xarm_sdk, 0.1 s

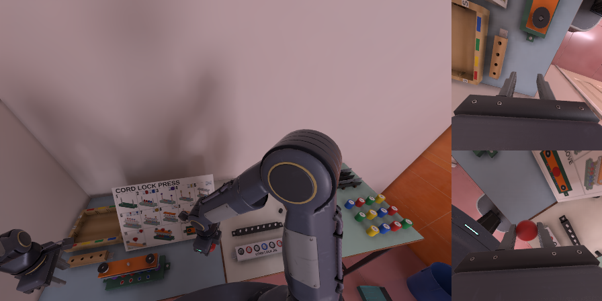R 297 2 167, -1 -1 -100, 87 -50 0, 40. L 298 487 156, 0 0 -100, -97 -24 0, 40. Base. Camera 56 -13 812, 76 -14 -64, -18 -98 0
right.set_servo_cartesian([296.7, 1.5, 167.2, -180.0, 0.6, 60.1])
right.set_gripper_position(309)
left.set_servo_cartesian([298.1, 487.5, 156.1, -179.9, 0.2, -76.1])
left.set_gripper_position(310)
base.move(0.0, 0.0, 0.0)

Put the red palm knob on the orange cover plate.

right.set_servo_cartesian([299.2, 61.2, 173.6, -179.8, 0.3, 60.1])
right.set_gripper_position(232)
left.set_servo_cartesian([298.1, 487.4, 156.1, -180.0, 0.2, -76.1])
base.move(0.0, 0.1, 0.0)
